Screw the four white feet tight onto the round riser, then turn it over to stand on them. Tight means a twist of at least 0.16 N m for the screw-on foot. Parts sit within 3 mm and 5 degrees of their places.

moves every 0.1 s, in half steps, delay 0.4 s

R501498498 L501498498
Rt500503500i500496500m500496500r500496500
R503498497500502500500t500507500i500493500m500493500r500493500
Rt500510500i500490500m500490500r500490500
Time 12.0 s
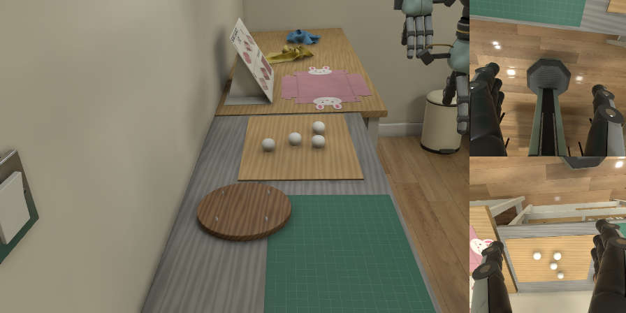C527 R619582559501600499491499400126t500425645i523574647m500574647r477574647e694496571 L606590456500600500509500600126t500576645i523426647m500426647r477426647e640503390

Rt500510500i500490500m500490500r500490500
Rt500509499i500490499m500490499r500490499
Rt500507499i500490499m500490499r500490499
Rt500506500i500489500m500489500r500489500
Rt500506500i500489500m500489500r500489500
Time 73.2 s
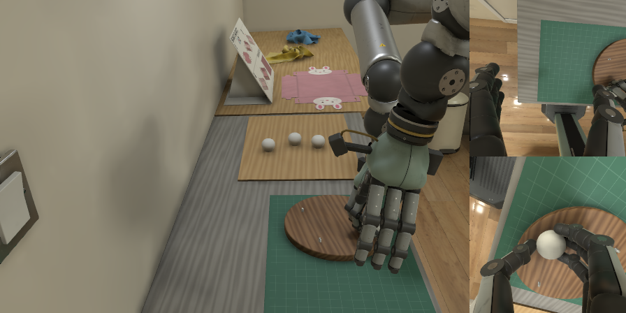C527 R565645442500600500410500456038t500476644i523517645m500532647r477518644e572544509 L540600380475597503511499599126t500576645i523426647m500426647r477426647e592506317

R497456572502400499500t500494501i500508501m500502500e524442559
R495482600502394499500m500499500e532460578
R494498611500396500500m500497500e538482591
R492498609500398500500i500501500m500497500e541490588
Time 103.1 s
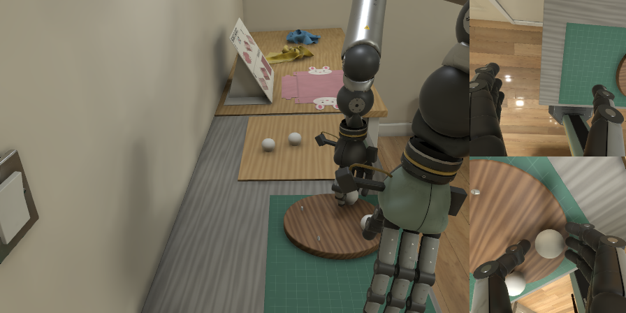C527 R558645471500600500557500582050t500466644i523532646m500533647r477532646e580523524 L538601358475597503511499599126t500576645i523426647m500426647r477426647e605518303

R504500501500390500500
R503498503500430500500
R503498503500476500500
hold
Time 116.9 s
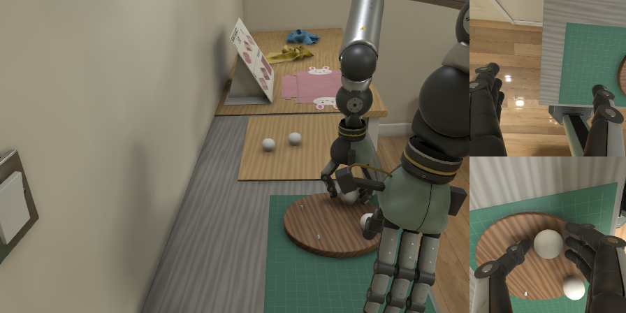C527 R558645473500600500598500480049t500466645i523532646m500533647r477532646e581529530 L538601358475597503511499599126t500576645i523426647m500426647r477426647e605518303

R504498501500392500500e500504500
R502498501501392502500
R502498501501398502500e499498496
R502498501500438500500
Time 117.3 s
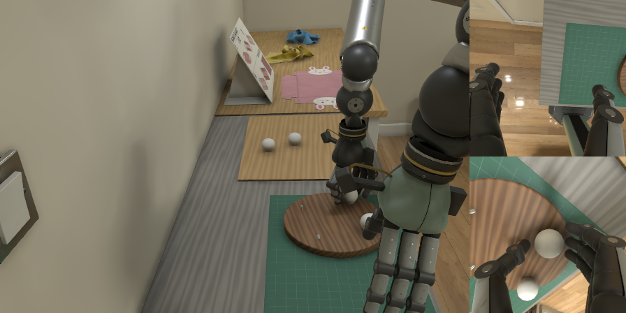C527 R558645473500600500576500566049t500466645i523532646m500533647r477532646e581526527 L538601358475597503511499599126t500576645i523426647m500426647r477426647e605517303

R502500501500478500500
hold
hold
R502498501500502500500t500502500i500499500m500498500r500499500
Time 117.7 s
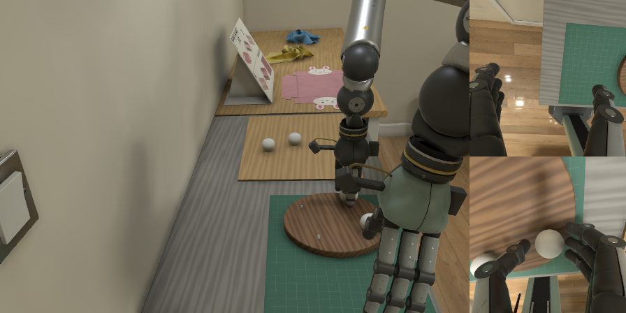C527 R558645472500600500511500599049t500466645i523532646m500533647r477532646e581526527 L538601358475597503511499599126t500576645i523426647m500426647r477426647e605517303

R502498501498504501500t500505500i500495500m500495500r500495500
R502498501498504501500t500509500i500492500m500492500r500492500
R502500501500504500500t500511500i500489500m500489500r500489500
Rt500502499i500501500m500499499r500500499
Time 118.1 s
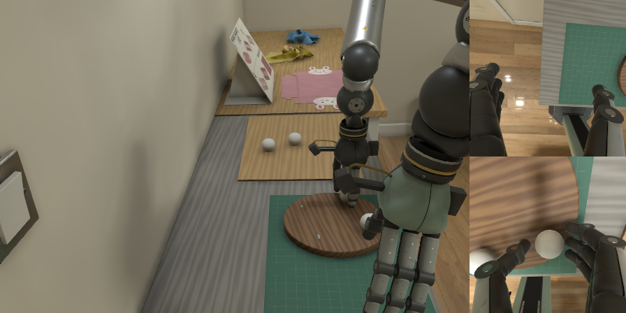C527 R558645472500600500506500600049t500466645i523532646m500533647r477532646e581526527 L538601358475597503511499599126t500576645i523426647m500426647r477426647e605517303

R502500499500506500500t500508497i500499499m500495498r500499499
R501500502500526500500t500517493i500495498m500489497r500495498
R501498502500550500500t500523490i500489497m500484496r500489497
R499496504498580501500t500521492
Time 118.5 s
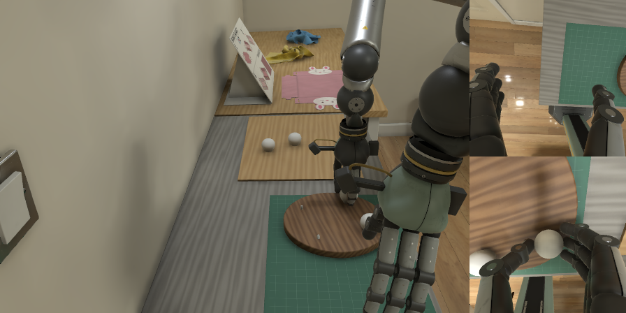C527 R558645473500600500509500600037t500473645i523524646m500528647r477524646e581526527 L538601359475597503511499599126t500576645i523426647m500426647r477426647e605517303

R497496505498604501500t500517494i500494499m500481495r500494499
R498496507498616501500t500516495m500480496
R499496504498618501500t500519493i500495499m500478494r500495499e502524514
R502496506498620501500t500522491i500494498m500477494r500494498
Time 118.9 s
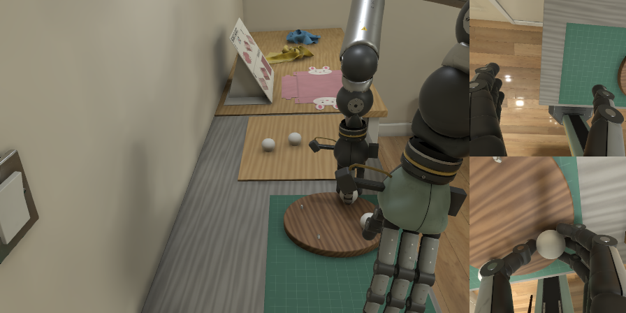C527 R558645472500600500535500594035t500477643i523519644m500530647r477519644e581527528 L538601358475597503511499599126t500576645i523426647m500426647r477426647e605517303

R502498506500616500500t500523490i500494498r500493498
R504498505500616500500t500524490i500493498m500476493r500492498e503520510
R504496505498618501500
R506496505498620501500
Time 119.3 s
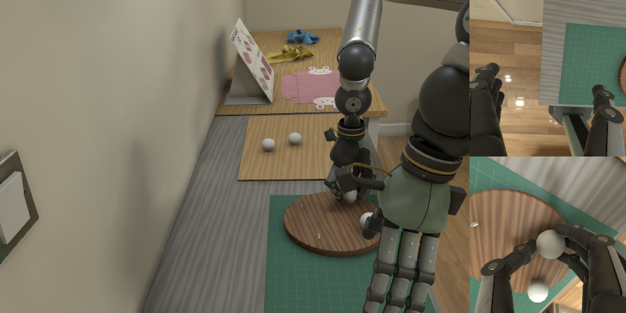C527 R558645473500600500594500533035t500477644i523518644m500530647r477518645e581533532 L538601358475597503511499599126t500576645i523426647m500426647r477426647e605517303

R505498503498618501500
R505500503500618500500e500520508
R506500500499620498500 Le495494504
R506500500500618500500e501518502
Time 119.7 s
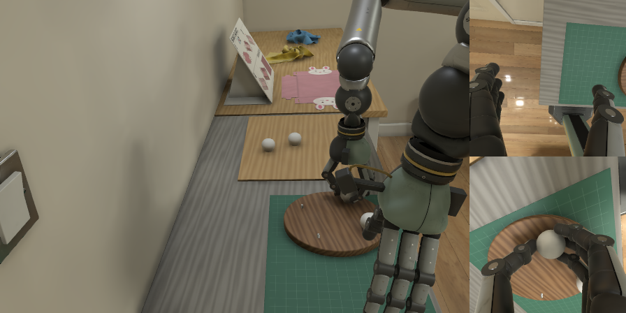C527 R558645474500600500591500458035t500478644i523517644m500530647r477518645e582538535 L538601358475597503511499599126t500576645i523426647m500426647r477426647e605518303

R506502500498618501500e501502496
R506502498498618501500e498498494
R506502498498614501500
R503504497498596499500e499512498
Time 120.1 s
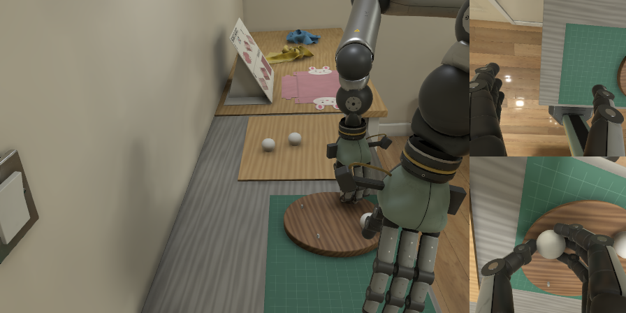C527 R559645474500600500514500401034t500478644i523517644m500530647r477517645e583543537 L538601358475597503511499599126t500576645i523426647m500426647r477426647e604517303

R502504499499576498500e495494491
R502504499500556500500e495490491
R502504499500542500500
R501504502500524500500
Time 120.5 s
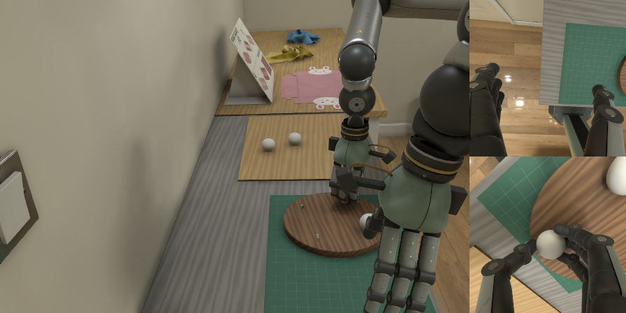C527 R560645474500600499436499424034t500478644i523517644m500530647r477517645e583544538 L538601358475597503511499599126t500576645i523426647m500426647r477426647e605518303

hold
hold
R503502503t500518494i500496499m500481496r500494498
R503500503t500506498i500499499m500493499r500498499
